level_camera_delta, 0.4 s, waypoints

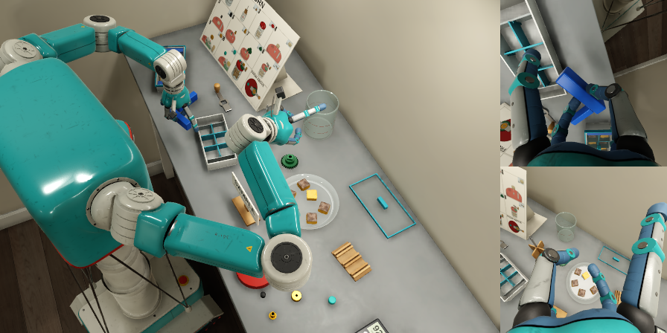R 117 939 763, 56 56 60, 42 43 -80, 23, tips 0 -18 123, 96 0 109, 0 18 123, -94 0 110. L -213 1166 977, 1 100 -1, -69 0 -72, 15, tips 0 14 123, 78 0 120, 0 -15 122, -78 0 120. Base. Camera 1272, 1 83 56, 100 -1 0

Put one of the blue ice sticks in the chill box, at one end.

R499500500500500500501t500500500i500500500m500500500r497500497 L541490463500466501485t500490495i497500501m500514493r503500501 B500500500
